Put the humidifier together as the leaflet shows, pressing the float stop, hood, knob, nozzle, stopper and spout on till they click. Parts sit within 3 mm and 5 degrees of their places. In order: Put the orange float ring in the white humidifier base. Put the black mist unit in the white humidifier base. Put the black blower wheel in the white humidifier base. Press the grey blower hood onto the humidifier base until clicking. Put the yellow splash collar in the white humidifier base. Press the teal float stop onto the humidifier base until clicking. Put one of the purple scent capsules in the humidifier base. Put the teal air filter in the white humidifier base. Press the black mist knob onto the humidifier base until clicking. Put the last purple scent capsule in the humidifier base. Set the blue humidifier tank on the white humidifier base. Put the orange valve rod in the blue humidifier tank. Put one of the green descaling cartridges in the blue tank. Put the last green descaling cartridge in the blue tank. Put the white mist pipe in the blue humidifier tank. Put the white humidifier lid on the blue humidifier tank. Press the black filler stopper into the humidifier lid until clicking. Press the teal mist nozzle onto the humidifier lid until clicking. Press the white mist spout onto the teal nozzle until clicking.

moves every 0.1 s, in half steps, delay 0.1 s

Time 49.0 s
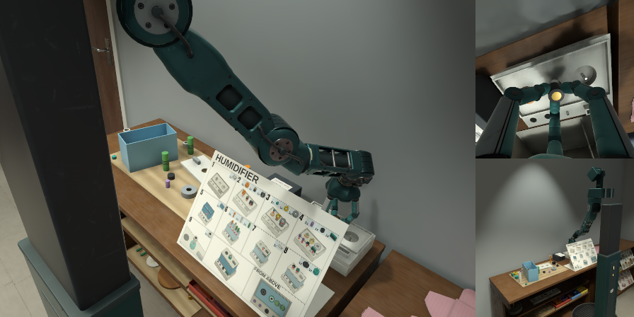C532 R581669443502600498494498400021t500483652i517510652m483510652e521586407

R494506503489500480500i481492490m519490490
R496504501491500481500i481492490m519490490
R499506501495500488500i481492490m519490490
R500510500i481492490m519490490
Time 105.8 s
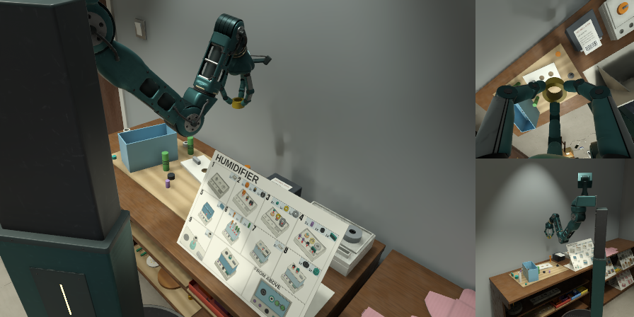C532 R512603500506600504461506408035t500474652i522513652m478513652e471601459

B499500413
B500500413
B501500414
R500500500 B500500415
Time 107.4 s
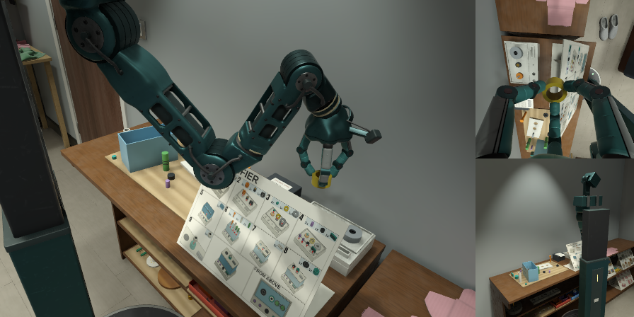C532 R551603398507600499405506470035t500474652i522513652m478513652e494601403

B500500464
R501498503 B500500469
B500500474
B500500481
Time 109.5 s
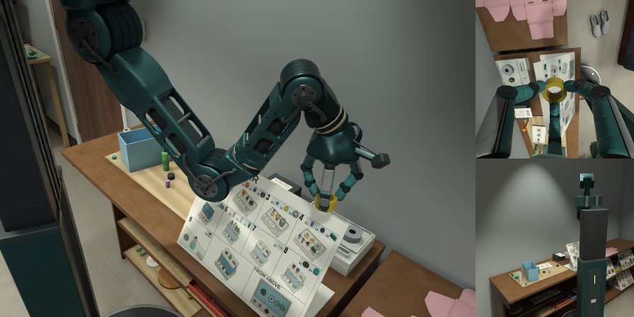C532 R549602383507600498402506482035t500474652i522513652m478513652e493601394

E616507
E587505
E555504
hold
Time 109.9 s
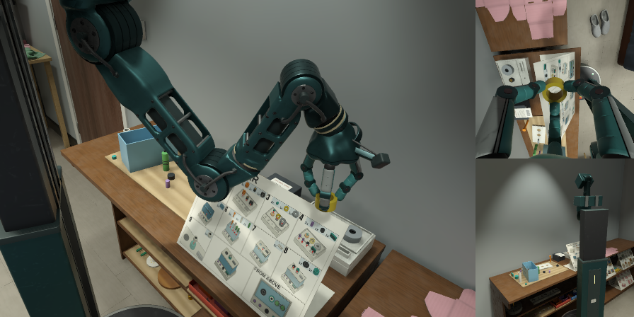C532 R549602383507600498402506482035t500474652i522513652m478513652e493601394

hold
hold
hold
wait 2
R507496513
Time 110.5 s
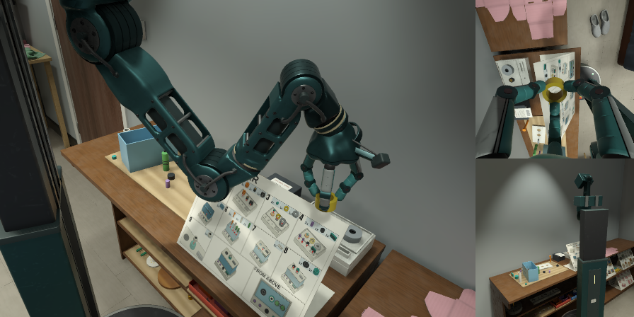C532 R549602383507600498402506482035t500474652i522513652m478513652e493601394

R517494531500498500500
R528508552499494502500
R537528567500492503500
R542544576500492503500
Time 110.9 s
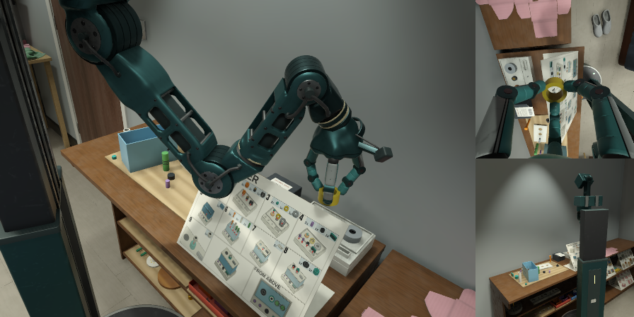C532 R553603390506600498402505479035t500474652i522513652m478513652e495600400

R543552579500492503500
R541558578500490503500
R542562576502490501500
R541564575502490501500
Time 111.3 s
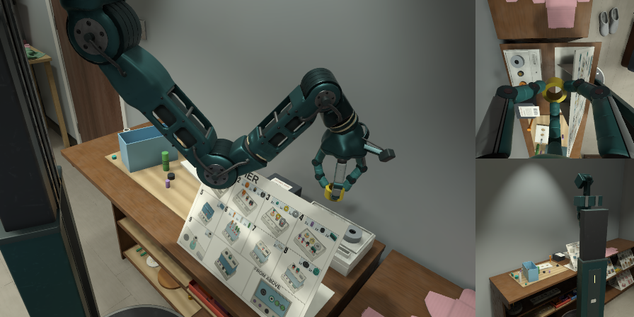C532 R563617409503600499404502472035t500474652i522513652m478513652e495602410

R539566573502490501500
R539568571502490501500
R538572568500490500500
R537574564501492498500
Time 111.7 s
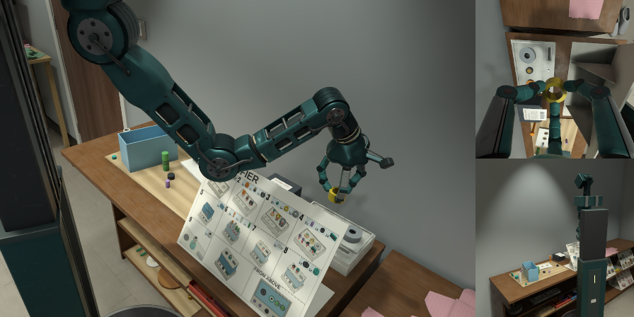C532 R571630423501600499406500466035t500474652i522513652m478513652e495602417

R533578561503494500500
R531582557502494501500
R531586552500494500500t500516493m519489490
R525588540501496498500
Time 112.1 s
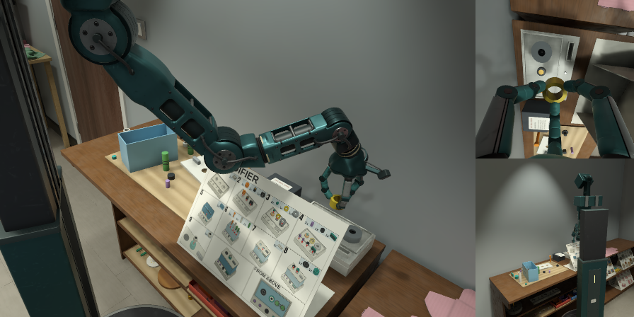C532 R578647436499600499408499461035t500474652i522513652m478513652e498599422

R518586529
R509570517
R504550505
R501530498
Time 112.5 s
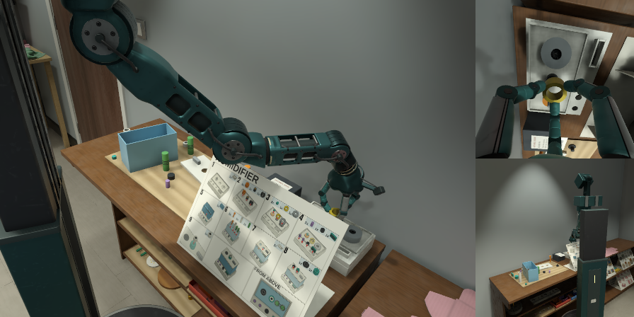C532 R581664442499600500408499460035t500474652i522513652m478513652e501596424

R501512498
hold
R500502500
hold
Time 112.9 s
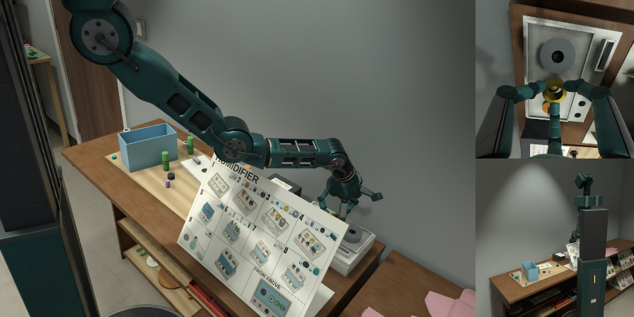C532 R581666441500600500408500460035t500474652i522513652m478513652e501596424

R500500500
hold
hold
R501500498505498504500
R506500499514498508500
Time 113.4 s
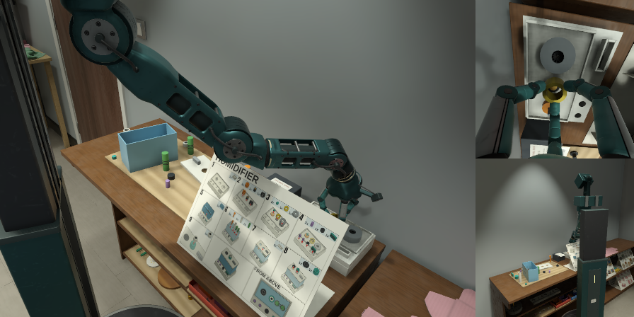C532 R581667441499600501409499459035t500474652i522513652m478513652e502595424

R507500498517500511500
R505502496512502507500
R501502498506500502500
R498502503
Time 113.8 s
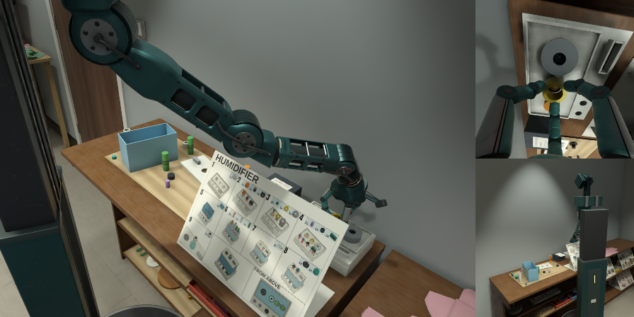C532 R582667441494599510409499459035t500474652i522513652m478513652e506590422

R496502505497500498500
R495504506491500495500
R496504505488500493500
R499504504486500492500
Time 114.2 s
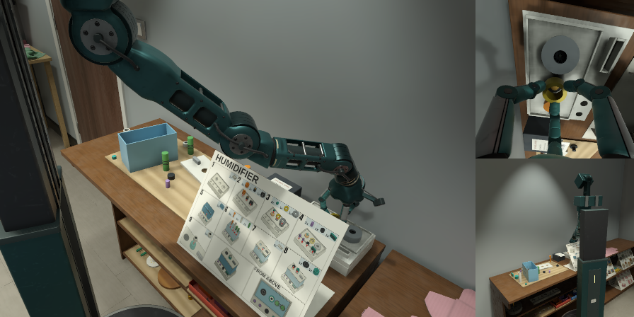C532 R581668442497600505409499459035t500474652i522513652m478513652e504593423

R498506503489500494500
R499508502495500496500
R501510498
R501510498
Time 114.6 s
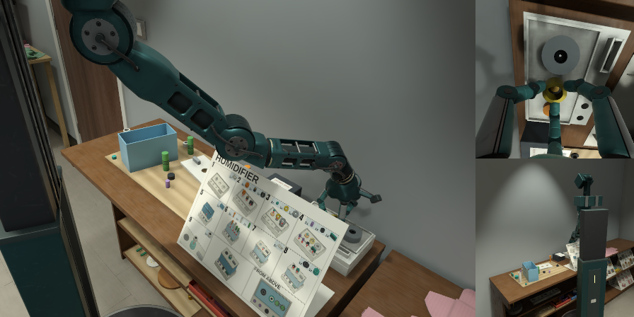C532 R581669442500600500409500459035t500474652i522513652m478513652e502594425

R501508498
hold
hold
hold
R499500502t500508497i491495497m510494496
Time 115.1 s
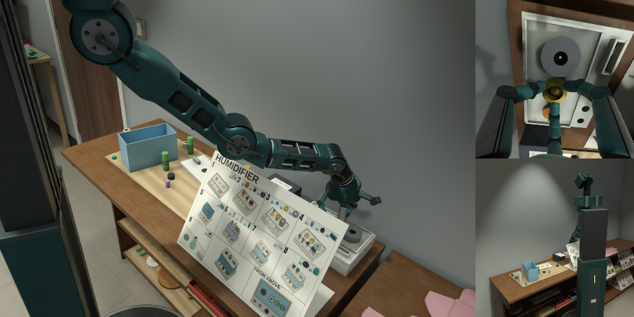C532 R581670442500600500409500459035t500474652i522513652m478513652e503594425

R499498502t500501500i499500500m501500500
Rt500499500i501500500m499500500
Rt500499500i501501500m499501500
Rt500498499i501501499m499501499
Rt500498500i502501500m498501500
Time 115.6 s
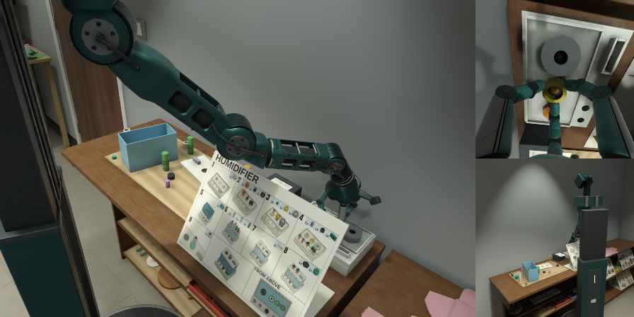C532 R581670442500600500409500459040t500471652i524514652m475514652e502594425

R501498498t500494500i505503500m495503500
R501494498
R501490498
R498490499
R498488499
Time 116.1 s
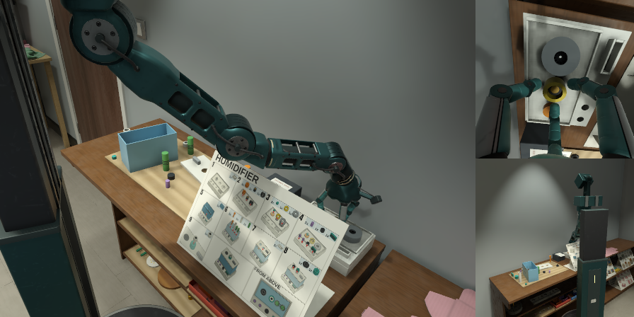C532 R581669442500600500409500459051t500466652i529517652m471517652e502595425

R500484500
R502484501
R500490500
hold
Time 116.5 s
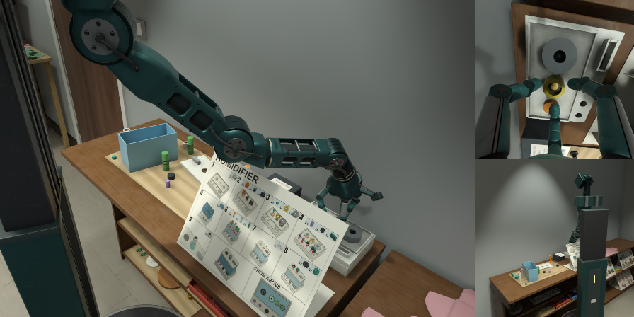C532 R581666442500600500409500459051t500466652i529517652m471517653e501596424

hold
hold
R498480503t500505500i495497500m505497500
R488460509500498500500t500511500i490495500m510494500
